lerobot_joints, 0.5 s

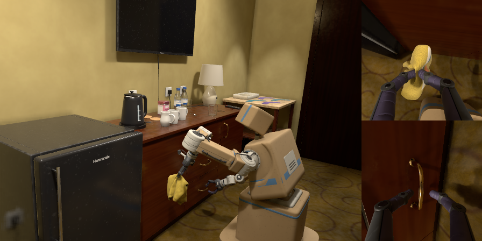R joints 50 32 -67 64 20 -23 -118, 617 -318 190, 83 -1 -56, -56 1 -83, 33, tips 0 -25 146, 0 24 146. L joints 146 41 -103 127 -84 -2 -85, 499 283 539, 42 8 -90, 18 -98 0, 0, tips 0 0 144, 0 -17 145. Torso joints 10. Base. Camera -388 1593 1232, 55 -80 -22, -81 -58 5
{"right_j1.pos": 49.6, "right_j2.pos": 31.6, "right_j3.pos": -66.7, "right_j4.pos": 64.2, "right_j5.pos": 19.5, "right_j6.pos": -22.9, "right_j7.pos": -118.1, "right_grip.pos": 26, "right_thumb_x.pos": 0.0, "right_thumb_y.pos": -24.8, "right_thumb_z.pos": 145.9, "right_index_x.pos": 0.0, "right_index_y.pos": 24.5, "right_index_z.pos": 146.5, "left_j1.pos": 146.4, "left_j2.pos": 41.2, "left_j3.pos": -103.4, "left_j4.pos": 127.1, "left_j5.pos": -84.2, "left_j6.pos": -2.4, "left_j7.pos": -85.0, "left_grip.pos": 0, "left_thumb_x.pos": 0.0, "left_thumb_y.pos": -0.2, "left_thumb_z.pos": 143.9, "left_index_x.pos": 0.0, "left_index_y.pos": -16.6, "left_index_z.pos": 144.8, "t1.pos": 9.7, "forward.pos": 0.0, "left.pos": 0.0, "turn_left.pos": 0.0}

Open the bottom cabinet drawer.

{"right_j1.pos": 52.5, "right_j2.pos": 26.5, "right_j3.pos": -66.5, "right_j4.pos": 53.2, "right_j5.pos": 17.4, "right_j6.pos": -18.0, "right_j7.pos": -116.8, "right_grip.pos": 26, "right_thumb_x.pos": 0.0, "right_thumb_y.pos": -24.9, "right_thumb_z.pos": 145.9, "right_index_x.pos": 0.0, "right_index_y.pos": 24.2, "right_index_z.pos": 146.4, "left_j1.pos": 146.4, "left_j2.pos": 41.2, "left_j3.pos": -103.4, "left_j4.pos": 127.1, "left_j5.pos": -84.2, "left_j6.pos": -2.4, "left_j7.pos": -85.0, "left_grip.pos": 0, "left_thumb_x.pos": 0.0, "left_thumb_y.pos": -23.4, "left_thumb_z.pos": 127.8, "left_index_x.pos": 0.0, "left_index_y.pos": 20.5, "left_index_z.pos": 123.1, "t1.pos": 9.7, "forward.pos": 0.0, "left.pos": -0.1, "turn_left.pos": 0.0}
